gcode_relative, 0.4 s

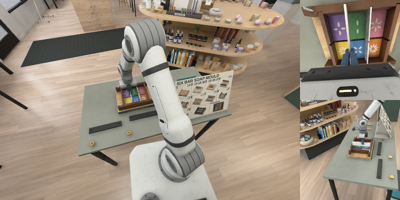R 560 183 919, 0 0 -100, 9 -100 0, 3. Base. Camera -4 137 1563, 59 -11 -80, -18 -98 0

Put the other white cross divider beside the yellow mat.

G91 G1 X-0.2 Y0.4 Z-9.5 A0.0 B0.0 C0.0 S0.0
